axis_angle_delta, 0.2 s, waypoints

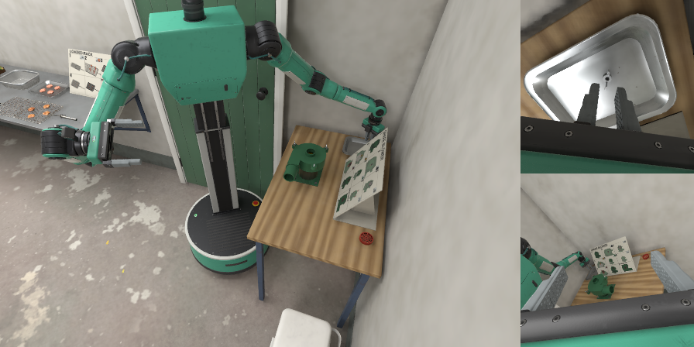R 480 -226 615, 9 99 -11, 91 -13 -40, 110. L 63 845 68, 1 -1 -100, 94 35 0, 21. Base. Camera 1196 -27 1151, -68 15 -72, 23 97 -2

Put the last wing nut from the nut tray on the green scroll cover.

right position: 0.0 0.1 0.0
left position: 0.1 -0.1 -2.4; rotation: -0.01 0.07 1.00 0.5; gripper: 1.2
base: 0.0 0.0 0.0
